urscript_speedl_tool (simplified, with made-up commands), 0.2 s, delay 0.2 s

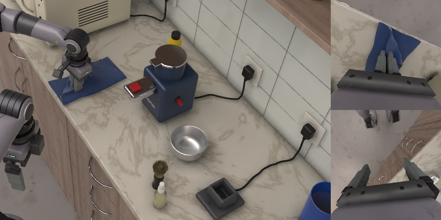R -232 987 649, 0 100 0, 19 0 98, 94. L -188 1252 1155, -6 100 5, -70 -8 71, 9. Camera 1277, 7 76 65, 100 -9 0

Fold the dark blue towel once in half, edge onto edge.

right: speedl(in_tool([0.000, 0.000, 0.000, 0.00, 0.00, 0.00]), a=5)
right: rq_move(0)
left: speedl(in_tool([0.001, 0.009, -0.001, 0.00, 0.00, 0.00]), a=5)
left: rq_move(241)
